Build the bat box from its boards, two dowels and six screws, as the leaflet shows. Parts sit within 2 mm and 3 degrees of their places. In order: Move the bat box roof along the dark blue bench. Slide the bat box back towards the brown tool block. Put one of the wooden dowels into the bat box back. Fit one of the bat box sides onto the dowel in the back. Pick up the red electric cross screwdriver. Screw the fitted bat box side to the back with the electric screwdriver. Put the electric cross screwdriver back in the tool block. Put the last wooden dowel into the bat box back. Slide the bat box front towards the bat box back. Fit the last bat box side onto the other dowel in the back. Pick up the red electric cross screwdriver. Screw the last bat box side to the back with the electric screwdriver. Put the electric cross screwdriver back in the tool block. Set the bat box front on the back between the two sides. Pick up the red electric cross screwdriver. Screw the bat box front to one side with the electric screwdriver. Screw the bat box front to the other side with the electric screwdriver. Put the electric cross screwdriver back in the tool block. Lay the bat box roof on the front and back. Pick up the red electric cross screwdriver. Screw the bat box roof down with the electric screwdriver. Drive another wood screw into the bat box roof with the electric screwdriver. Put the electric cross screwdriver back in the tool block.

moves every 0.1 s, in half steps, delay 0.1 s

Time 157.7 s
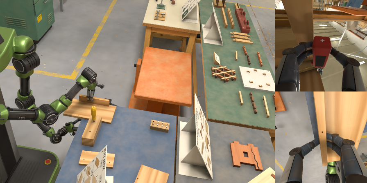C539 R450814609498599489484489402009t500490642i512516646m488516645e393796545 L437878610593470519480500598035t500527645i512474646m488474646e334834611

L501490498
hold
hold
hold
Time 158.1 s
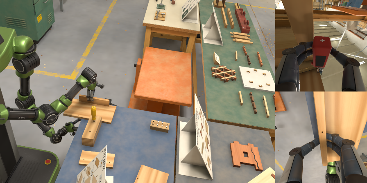C539 R450814609498599489484489402009t500490642i512516646m488516645e393796545 L437877610593470519480500598035t500527645i512474646m488474646e334834611

hold
hold
hold
hold
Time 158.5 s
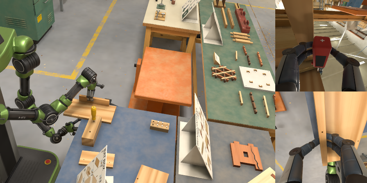C539 R450814609498599489484489402009t500490642i512516646m488516645e393796545 L437877610593470519480500598035t500527645i512474646m488474646e334834611

hold
hold
hold
hold
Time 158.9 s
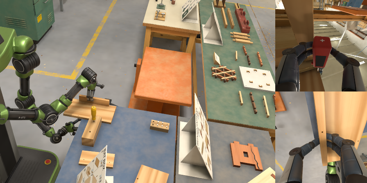C539 R450814609498599489484489402009t500490642i512516646m488516645e393796545 L437877610593470519480500598035t500527645i512474646m488474646e334834611

hold
hold
hold
hold
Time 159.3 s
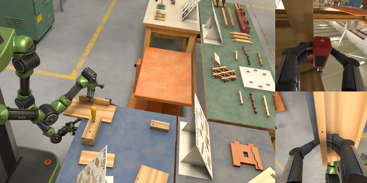C539 R450814609498599489484489402009t500490642i512516646m488516645e393796545 L437877610593470519480500598035t500527645i512474646m488474646e334834611

hold
hold
hold
hold
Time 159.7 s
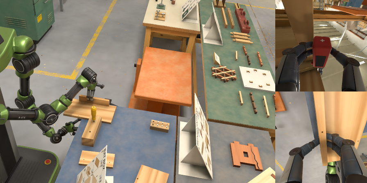C539 R450814609498599489484489402009t500490642i512516646m488516645e393796545 L437877610593470519480500598035t500527645i512474646m488474646e334834611

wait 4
L500492500
hold
hold
hold
L502490501
hold
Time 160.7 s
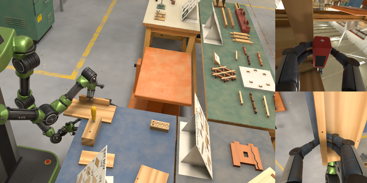C539 R450814609498599489484489402009t500490642i512516646m488516645e393796545 L437877610593470519480500598035t500527645i512474646m488474646e334834612

hold
hold
hold
hold
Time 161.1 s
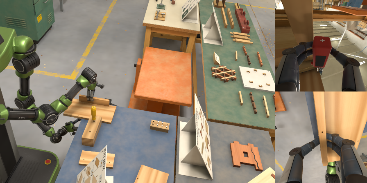C539 R450814609498599489484489402009t500490642i512516646m488516645e393796545 L437877611594470519480499598035t500527645i512474646m488474646e334834612

hold
hold
L501490498
hold
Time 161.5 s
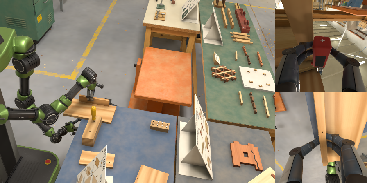C539 R450814609498599489484489402009t500490642i512516646m488516645e393796545 L437877611593470519480499598035t500527645i512474646m488474646e334834612

L500490500
hold
L502490501
hold
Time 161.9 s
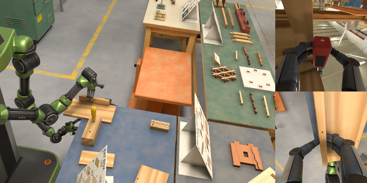C539 R450814609498599489484489402009t500490642i512516646m488516645e393796545 L437877611594470519480499598035t500527645i512474646m488474646e333834612

hold
hold
L500488500
hold
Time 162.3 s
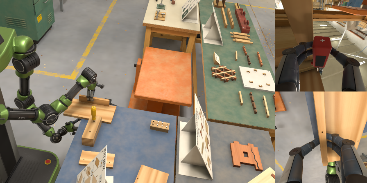C539 R450814609498599489484489402009t500490642i512516646m488516645e393796545 L437877611594470519480499598035t500527645i512474646m488474646e333834612

hold
hold
hold
hold
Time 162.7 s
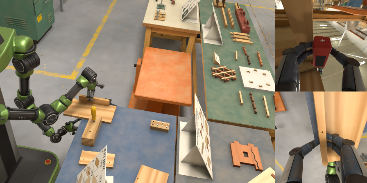C539 R450814609498599489484489402009t500490642i512516646m488516645e393796545 L437877611594470519480499598035t500527645i512474646m488474646e333834612

L503488500
hold
hold
hold
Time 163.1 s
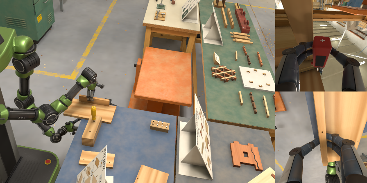C539 R450814609498599489484489402009t500490642i512516646m488516645e393796545 L437876611594470519480499598035t500527645i512474646m488474646e333834612

hold
hold
hold
hold
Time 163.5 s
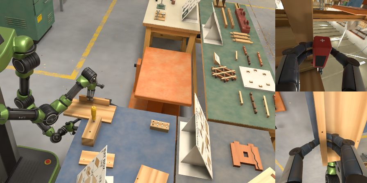C539 R450814609498599489484489402009t500490642i512516646m488516645e393796545 L437876611594470519480499598035t500527645i512474646m488474646e333834612

L502490501
hold
hold
hold
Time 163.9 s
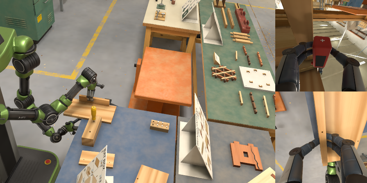C539 R450814609498599489484489402009t500490642i512516646m488516645e393796545 L437876611594470519480499598035t500527645i512474646m488474646e333834612

hold
hold
hold
L500490500
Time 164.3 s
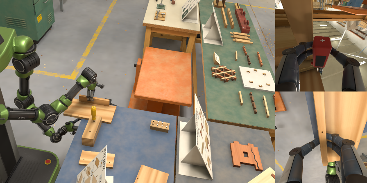C539 R450814609498599489484489402009t500490642i512516646m488516645e393796545 L437876611594470519480499598035t500527645i512474646m488474646e333834612

hold
hold
hold
L503488500
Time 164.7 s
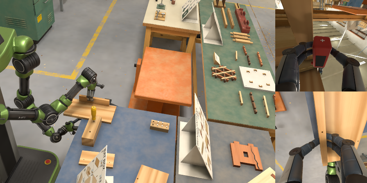C539 R450814609498599489484489402009t500490642i512516646m488516645e393796545 L437876611594470519480499598035t500527645i512474646m488474646e333834612

hold
hold
L501488498
hold
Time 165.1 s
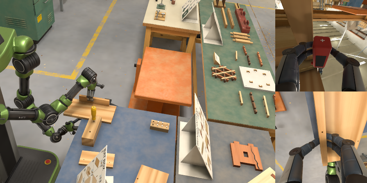C539 R450814609498599489484489402009t500490642i512516646m488516645e393796545 L437876611594470519480499598035t500527645i512474646m488474646e333834612

hold
hold
L502488501
hold
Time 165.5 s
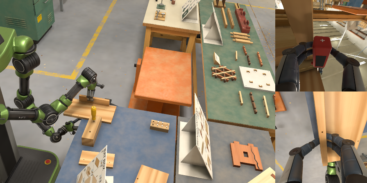C539 R450814609498599489484489402009t500490642i512516646m488516645e393796545 L437876611594470519480499598035t500527645i512474646m488474646e332833612

hold
L501488498
L501488498
hold
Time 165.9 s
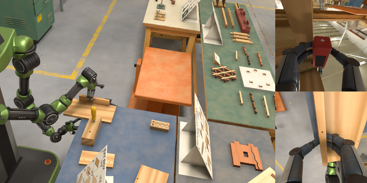C539 R450814609498599489484489402009t500490642i512516646m488516645e393796545 L437876611594470519480499598035t500527645i512474646m488474646e332833612

hold
L502488501
hold
hold
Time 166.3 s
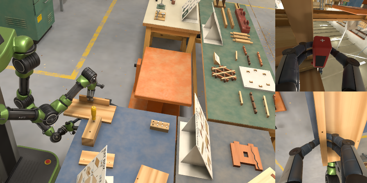C539 R450814609498599489484489402009t500491642i512516646m488517645e393796545 L437875611594470519480499598035t500527645i512474646m488474646e332833612

L501488498
L501488498
hold
hold
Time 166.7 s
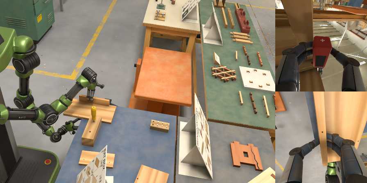C539 R450814609498599489484489402009t500491642i512516646m488517645e393796545 L437875611594470519480499598035t500527645i512474645m488474646e332833612

hold
hold
hold
hold
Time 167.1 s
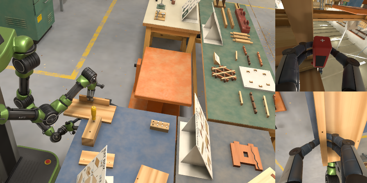C539 R450814609498599489484489402009t500491642i512516646m488517645e393796545 L437875611594470519480499598035t500527645i512474645m488474646e332833612

hold
hold
hold
hold
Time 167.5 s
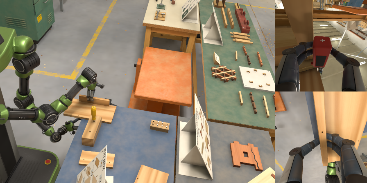C539 R450814609498599489484489402009t500491642i512516646m488517645e393796545 L437875611594470518481499598035t500527645i512474645m488474646e332833612

hold
hold
hold
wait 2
L502488501
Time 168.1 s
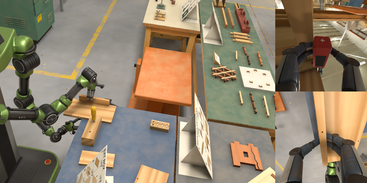C539 R450814609498599489484489402009t500491642i512516646m488517645e393796545 L437875611594470518481499598035t500527645i512474645m488474646e332833612

hold
hold
hold
hold
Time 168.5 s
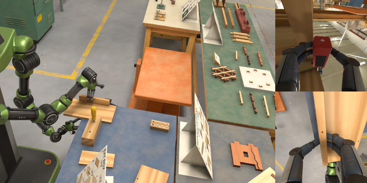C539 R450814609498599489484489402009t500491642i512516646m488517645e393796545 L437875611594470518481499598035t500527645i512475645m488474645e332833612

hold
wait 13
L501492498
L501494498
L501502496
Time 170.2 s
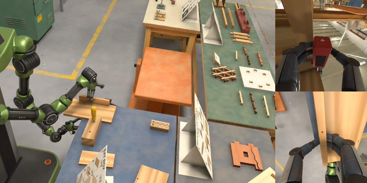C539 R450814609498599489484489402009t500491642i512516646m488517645e393796545 L437875611594470518481499598035t500527645i512475645m488475645e332833612

L501508496
L501524496
L500538497
R495520496 L498544499
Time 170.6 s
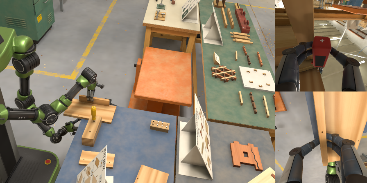C539 R450814609498599489484489402009t500491642i512516646m488517645e393796545 L437878610593469519480500598035t500526644i512474646m488474646e335834611

R495516496 L500538500i500528490m500528490
R495510496 L500524500
R497502497
R497498500
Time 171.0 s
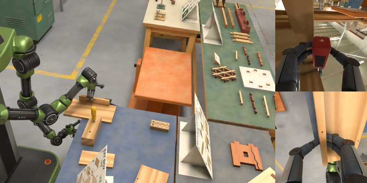C539 R450814609498599489484488402009t500490642i512516646m488517645e393796545 L437883610593469520479500598035t500526644i512474646m488474646e339835609

R496496505
R497496510
R494496516501498498500
R494496519
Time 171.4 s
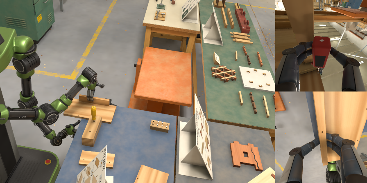C539 R450814611498599488485488402009t500490642i512516646m488517646e393795546 L437883610593470520479500598035t500526644i512474646m488474646e339835609

R496496517
R497496513500498500500
R498496509
hold
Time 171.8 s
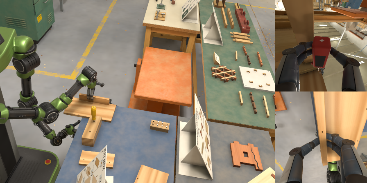C539 R450814613498599488486488402009t500490643i512516646m488516646e393794547 L437883610593470520479500598035t500526644i512474646m488474646e339835609

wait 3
Rt500515492i500485494m500486495
Rt500501500i500499500m500499500
Rt500499500i500501500m500501500
Rt500498500i500502500m500502500
